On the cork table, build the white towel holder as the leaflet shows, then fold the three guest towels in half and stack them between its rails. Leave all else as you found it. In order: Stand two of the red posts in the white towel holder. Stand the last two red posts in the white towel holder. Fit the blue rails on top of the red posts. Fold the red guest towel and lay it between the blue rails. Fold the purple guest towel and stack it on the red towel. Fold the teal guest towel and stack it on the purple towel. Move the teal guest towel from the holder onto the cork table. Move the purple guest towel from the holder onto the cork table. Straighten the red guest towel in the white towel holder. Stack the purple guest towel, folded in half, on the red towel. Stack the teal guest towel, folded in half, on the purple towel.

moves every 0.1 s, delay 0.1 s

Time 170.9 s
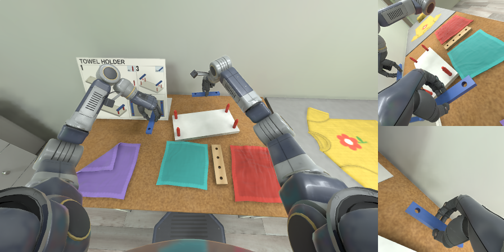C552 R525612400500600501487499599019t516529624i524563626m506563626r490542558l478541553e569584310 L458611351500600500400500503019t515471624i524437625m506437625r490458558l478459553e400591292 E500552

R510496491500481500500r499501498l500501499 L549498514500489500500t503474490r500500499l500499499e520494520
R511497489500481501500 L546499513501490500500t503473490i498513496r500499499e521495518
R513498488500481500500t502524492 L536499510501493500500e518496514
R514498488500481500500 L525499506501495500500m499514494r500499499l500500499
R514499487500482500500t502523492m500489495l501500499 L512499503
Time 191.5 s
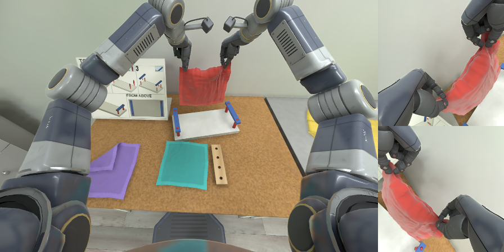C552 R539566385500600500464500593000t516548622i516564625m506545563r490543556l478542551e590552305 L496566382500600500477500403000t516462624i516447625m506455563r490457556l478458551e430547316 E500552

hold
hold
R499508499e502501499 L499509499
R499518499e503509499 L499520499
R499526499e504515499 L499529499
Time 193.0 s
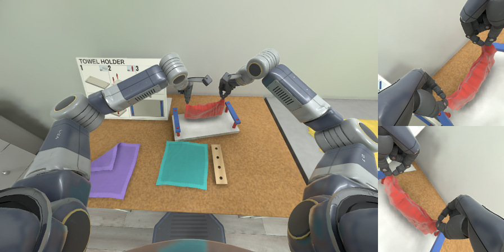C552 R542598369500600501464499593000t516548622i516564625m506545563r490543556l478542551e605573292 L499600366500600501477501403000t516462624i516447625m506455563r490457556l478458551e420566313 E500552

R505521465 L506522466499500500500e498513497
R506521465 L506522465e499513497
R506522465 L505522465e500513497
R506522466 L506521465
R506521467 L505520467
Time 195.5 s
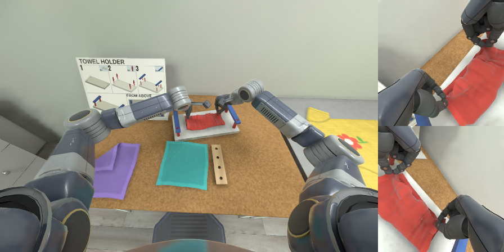C552 R542624371500600499458501591000t516548622i516564625m506545563r490543556l478542551e603586288 L499625365500600500485499401000t515462624i516447625m506455563r490457556l478458551e421578310 E500552

R503517480 L503515480
R502513487 L502513487
R500510495 L500510495t500492498e500503499
R499506499
L499502500
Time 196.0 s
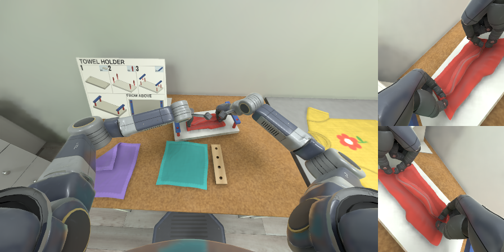C552 R543633364500600500458500591000t516548622i516564624m506545563r490543556l478542551e605592282 L500633358500600500485500401000t515462624i516447625m506455563r490457556l478458551e420583309 E500552

hold
hold
R499501501499500499500i500495499 L499501501498501500500i501507498
R499501503498499499500t499493502i500502501m500500503r500499502l500499501 L499500503497501500500t500501499i500498500m500500502r500501502l501500501
R499500503t498474503i499514501r500498505l501499503 L499500504t500518501i499480502m500502507r501504504l501502505
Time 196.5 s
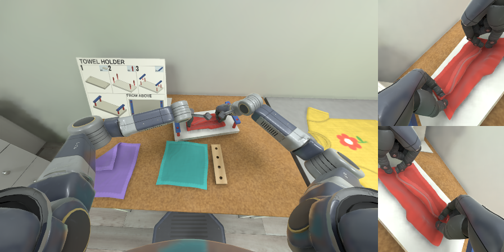C552 R543633365500600500458501591000t516548622i516563624m506545563r490543556l478542551e604592282 L500633359500600499484499401000t515462624i516447625m506455563r490457556l478458551e420583309 E500552

R499500503t499467502i499522501m500498508r500496507l501498507 L499501504t500529500i499473501m500501510r500502508l501502508
R499500503t499464500i499523501m500499509r500498507l500499504 L499500503t500529500i499468500r500501507
R499501503t500470498i500518500 L499500503500501500500t500523498i499471498m500500505
R499501503500499499500t500478497i500514499m500501504r500501503l500500502 L499501503i499478497r500500502l500500502
R498501503t500486497i500513499r500500502 L499500504t500502500i500487497
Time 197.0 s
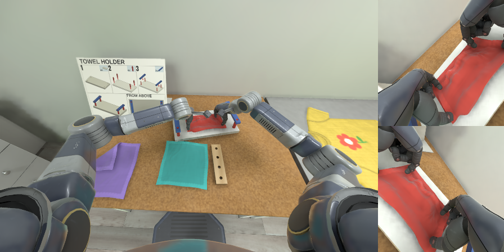C552 R542633366501600498457502590038t515509625i515581626m506543573r490540564l478540556e603591284 L500633361500600498483498401042t516493624i515416626m506456573r490460565l479461559e420583310 E500552

R498501504t500501500i500511499 L500500503t500497501r500500501
R498500504t500510502i500495500l501499501 L500499503500501500500t500491501i500511502l501500500
R499500503499499500500t500522502i501482499m500500497r500500497l501500499 L499499503t500482500i501525502m500500497r500500498l501500498
R499501503t501531499i502470496l501500498 L499499503t501473497i502534499r500500497
R499501502t502527497i503472495m500500497r500500497 L500500502t501480497i502524497m500500497l501500497
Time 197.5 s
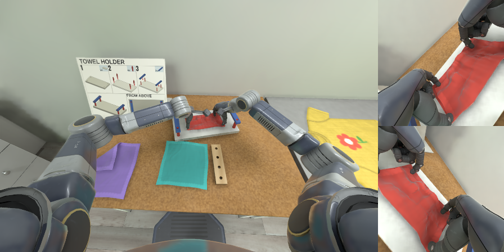C552 R542633368501600498456502590040t515508624i515582625m506544574r490540565l479539558e603591286 L500633362500600498482498402038t515489625i515414625m506457573r490460565l479461559e421583310 E500552

R499500502500500500500t501516497i502483496m500500497r500500497l500500498 L500500502500501500500i501514498m500500497r500500497
R499499502i500495499m500500497r500500497l500500498 L500499502t500497500i500504500m500500497r500500497l501500497
R498499502500499500500t500499500i499501502m500500497r500500497l500500498e499496504 L499499503t499501501i499499501m500500497
R498499503t499497501i498503502m500500497r500500497l500501498 L499499503t499502501i499498501m500500497r500500497l500500498
R498499503t499496501i499503502m500500497l500501498 L500499502500501500500i499498501r500499498l500499498
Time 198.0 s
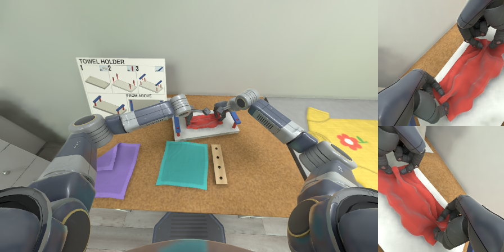C552 R541633370501600497455503589003t516532622i517557622m507544569r490540561l479540555e602590287 L500633364500600497481497402007t516469623i517439623m507456568r490460561l479461555e421582310 E500552

R499499503t499497502r500501499 L500499502t500502501i499498501l500499499
R500498501501500500500i499502501m499500500r500502500l500500501 Lm500500501r500499501l500500501
R503493491502502500500t500499501m500500502r500501502 L499494491502498500500t500502501m500500503r500500502l500500502
R505487483502504501500i500501501m500500503r500500503l500499503 L498488482503496500500i500499501m500500504r500500503l500501502e494496499
R503482491m500500504 L498483490r500500503l500500502e498492502
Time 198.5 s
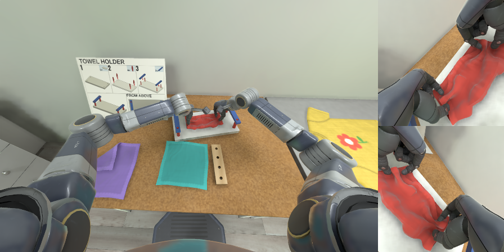C552 R541632369501600499456502590009t515528624i516560624m506544567r490541559l478541554e602589286 L500632364500600498481498402011t515472624i516436624m507457567r490459560l479460555e421582309 E500552

R500481504t499498500i499508501r500500502 L498481504t500509500i500490500m500500505r500500505l500501504e501490504
R497483511500500500500t500489500i499516500m500500502r500500502l500500502 L498483511t500517500i500482500m500500505e503491504
R497486511t500481500i499523500m500500502 L498486511t500518500i500481500m500500502r500500502e502492503
R498491505t500483500i500519500m500500502r500500502 L499492505m500500501r500500501
Rt500489500m500500503r500500502l500500502 L499497500
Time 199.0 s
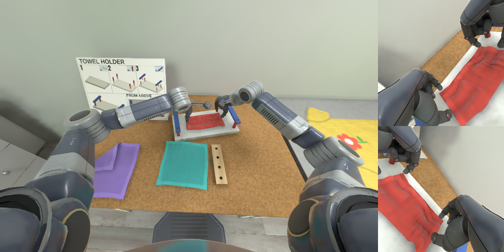C552 R542623371500600500458500591027t515518624i515576625m506544571r490541563l478540557e603586288 L499623365500600500484500401035t515487624i516419625m507457574r490459566l478461559e421577311 E500552

hold
Rr500500502l501500501
Rl501499501 Li499499500
hold
hold
R500500499
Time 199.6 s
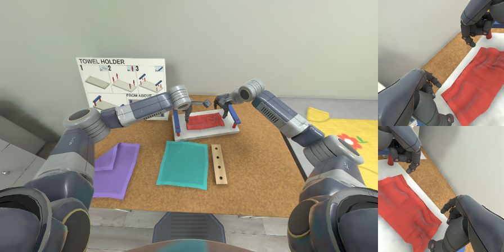C552 R542623371500600500458500591043t515507624i515587625m506544574r490541566l479539560e603585289 L499623366500600500484500401043t515493624i515414625m507457574r490460566l478461559e420577311 E500552

hold
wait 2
R498489498 L498489498
R495479497 L496478496
R487472492e499485509 L488471490
R477471488e496483512 L479471484
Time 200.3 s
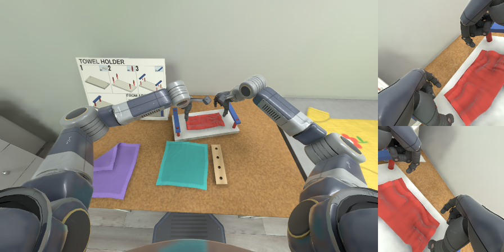C552 R540617371500600500458500591043t515507624i515587625m506544574r490541566l479539560e603583290 L498617364500600500484500401043t515493624i515413625m507457574r490460566l478461559e420575311 E500552

R468475483500501500500e491487514 L470476477498501500500
R461483480500502500500e487491516 L465484473497503501500
R456490478500503500500e483493518 L461491470496505501500e464498478
R454495476500504500500e478495520 L459495468495505501500e462500472
R453498476500504500500e474496521 L458497467495505502500e463502468
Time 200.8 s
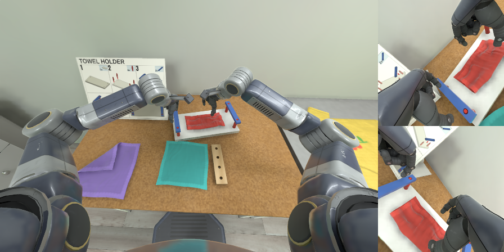C552 R521607361500600500461500592043t515507624i515587625m506544574r490541566l479539560e598577297 L480607351498600496479496402043t515493624i515413625m507457574r490460566l478461559e404572304 E500552

R452499476500503500500e470496521 L458499467495505502500e465504465
R453500475500503500500e466496521 L458500467496504501500e468504461
R453500475500503500500e463496520 L458500467496504501500
R453499475500502500500e461497518 L458500467496504502500
R453499476500502500500e458496516 L458500467496504502500
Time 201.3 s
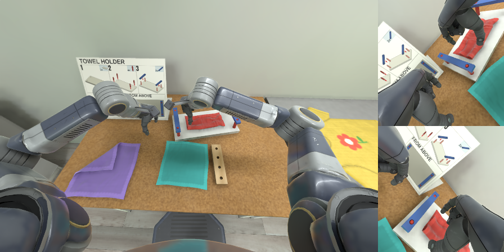C552 R494607348500600500467500594043t515507624i515587625m506544574r490541566l479539560e582574309 L456607333495599489471488405043t515493624i515413625m507457574r490460566l478461559e384574283 E500552

R454500476500503500500e454494514 L459500468496504501500
R454500476500503500500e452494511 L459499468496504501500
R454499476500503500500 L459499467496504501500
R454499476500503500500 L459500467496504502500
R454501475500503501500 L460503467495504502500
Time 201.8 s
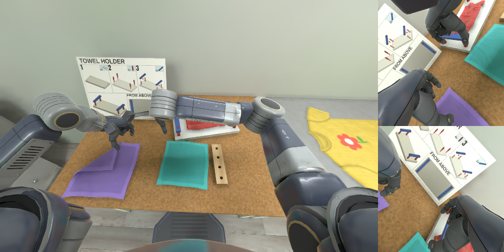C552 R469607336501600500472500596043t515507624i515587625m506544574r490541566l479539560e556571316 L433607316492598483464481409043t515493624i515413625m507457574r490460566l478461559e375577253 E500552

R455503476500503501500e450496495 L461505468495505502500
R458507478501504500500e453496492 L463510471495505502500
R461511479501504500500e457500489 L468517474496504502500
R467520482500503501500e466506488 L477527481497503501500
R475526486500502501500 L485534488498503501500
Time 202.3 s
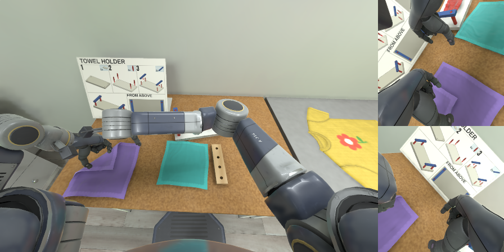C552 R445611324500600500479500598043t515507624i515587625m506544574r490541566l479539560e530570313 L413614300488596476458473413043t515493624i515413625m507457574r490460566l478461559e378582226 E500552

R487524492500502500500 L493535494498503502500e515525489
R495518497 L499532498498502502500e527550503
R499512499 L500529501498501501500e536561511
R501505499 L498524503499501500500e530543510
L493516505e515520507
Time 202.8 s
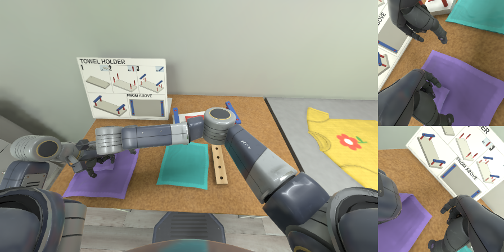C552 R439622322501600500481500598043t515507624i515587625m506544574r490541566l479539560e522575309 L410632299486595473455470416043t515493624i515413625m507457574r490460566l478461559e391603222 E500552

L488509509
L482504514
L476500518
L474499520
L473499521
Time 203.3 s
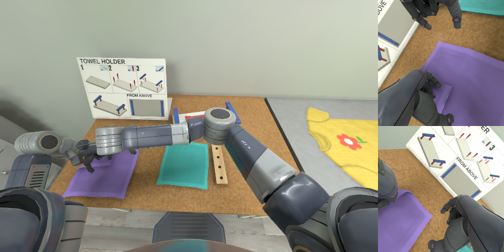C552 R439622322500600500481500598043t515507624i515587625m506544574r490541566l479539560e522575309 L400636306486595473454469417043t515493624i515414625m507457574r490460566l478461559e392607228 E500552

L472499521
L473499521
L474496520500500501500
R501500499 L475490518i501500500
L480485515502499500500e488483515
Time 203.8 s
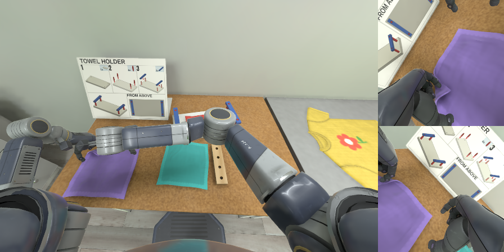C552 R439622322500600500481500598043t515507624i515587625m506544574r490541566l479539560e522575309 L385635318486595472454469417043t515493624i515414625m507457574r490460566l478461559e385601238 E500552

L488483512504498499500
R499500499 L495484507507496498500i499500500
R494502499 L501489503510493496500
R488506499 L504494501513490495500
R482509499 L506497500514490495500
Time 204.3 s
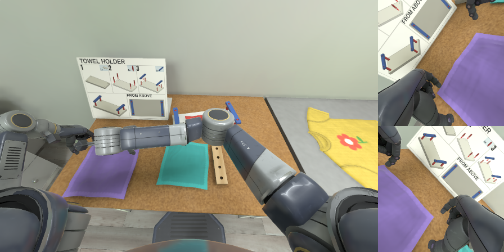C552 R437623322500600500481500598043t515507624i515587625m506544574r490541566l479539560e521575308 L381628323492598483460482410043t515493624i515414625m507457574r490460566l478461559e383598240 E500552

R482509499 L506498500512492496500
R486506500 L506499500509494497500
R491504500 L505498500506496498500
hold
L501499499
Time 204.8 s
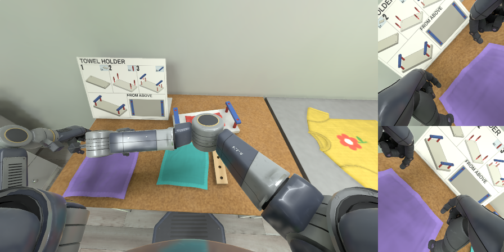C552 R429627322501600500481500598043t515507624i515587625m506544574r490541566l479539560e513576304 L383627325500600500471500404043t515493624i515414625m507457574r490460566l478461559e391607233 E500552

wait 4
R502498499 L502499498
hold
hold
hold
R501507499499500500500 L501506499499499500500
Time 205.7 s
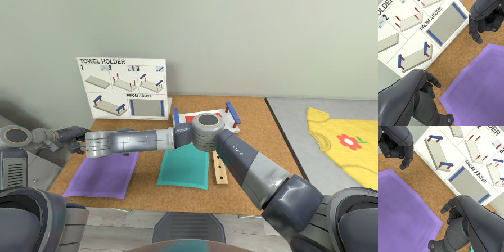C552 R430627322500600500481500598043t515507624i515587625m506544574r490541566l479539560e514576304 L383627324500600500471500404043t515493624i515414625m507457574r490460566l478461559e391607233 E500552

R501514499498500500500 L500514498498499500500
R500519499e499506497 L500518497498499500500
R500519498500499500500 L500519496499498501500
R501515498 L500515497
R501511499 L500511498
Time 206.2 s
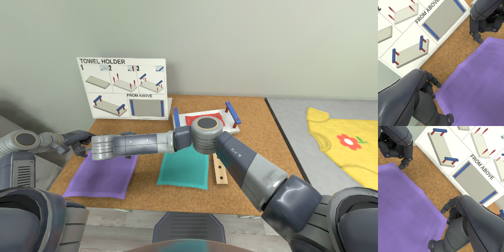C552 R429635322501600498480502598043t515507624i515587625m506544574r490541566l479539560e514579303 L383635323499600497474497404043t515493624i515414625m507457574r490460566l478461559e394610232 E500552

R501509499 L500509499e502502498
R501508499 L501507499e501501498
R501504499 L501503499
L501502499500499500500
R501501499 Li501500500
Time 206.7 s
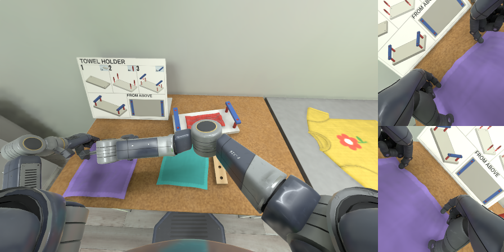C552 R429639322501600499480502598043t515507624i515587625m506544574r490541566l479539560e513581303 L383639323499600498474498404043t515493624i514413625m507457574r490460566l478461559e396612231 E500552

Ri500499500 Li501500500
Rt500504500i500495500 L501501499t500496500i501505500
R500501498t500512500i500487500 L501501498499501500500t500488500i500513500
R500501496499499500500 L502501496t500488500
R500501494t500511500i500499500 L502501494499501500500t500490500i501501500
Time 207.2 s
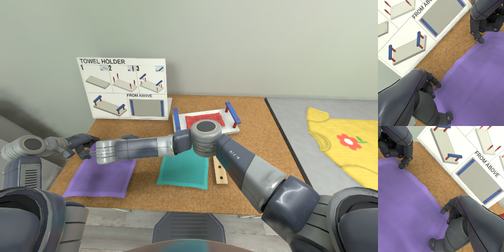C552 R429639322501600499480501598036t515512624i514583625m506544574r490541566l479539560e513582302 L383639323499600499474498403035t515486624i514416625m507457574r490460566l478461559e396612231 E500552

R500501494499499500500t500509500 L502501494499502500500t500491500i501498500e505505501
R500501493500498500500t500509500 L502501494t500492500e506506504
R500501494t500509500 L503501495t500492500e506506503
R500501495499499500500t501510500 L503501495499502500500t500491500i501501500e506506503
R499501495499499500500t502511500 L503501495t500495500e506505503
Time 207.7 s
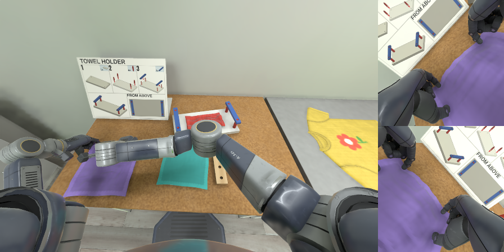C552 R429639320501600499477502597026t513524625i514585625m506544574r490541566l479539560e513582303 L383639321499600498473498404024t514474624i514412625m507457574r490460566l478461559e399614231 E500552

R499502496500499500500t503512497i502484500m500500499r500500499l500500499 L503501496t502489497i502518500m500500499r500500499l501500499e506505503
R499502496500498500500t505525490i504468495m500500497r500500497l500500497 L503501495499502500500t504476490i504533495m500500497r500500497l501500497e506505504
R499502495t507536483i505458488l501500497 L502501495t505468485i505542490e505505504
R499502494500499500500t504528486i504466487m500500497r500500497 L502501495499502500500t504473487i505535488m500500497r500500497l501500497e505505503
R500499494500499500500t503520491i503478491m500500497r500500497l501501497 L502499495t502483493i503521492m500500497r500500497l501500498e505505503
